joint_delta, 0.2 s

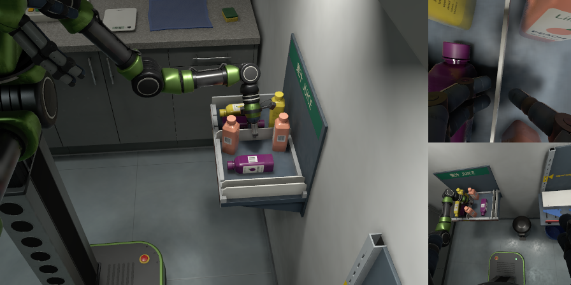R joints 89 90 139 -26 74 -24, 218 -250 1704, 63 20 -75, 11 -98 -17, 126, tips 0 -75 146, 12 74 147, -12 74 147. L joints 7 25 64 36 -88 79, 642 237 975, 12 9 -99, 0 -100 -9, 19, tips 0 19 145, 12 -18 147, -12 -17 147. Torso joints 823. Base. Camera 400 -858 2090, 6 68 -73, 100 -9 0

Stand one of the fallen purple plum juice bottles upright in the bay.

R503500500503499497500 L487454616508497512539t500521500i500479500m500478500
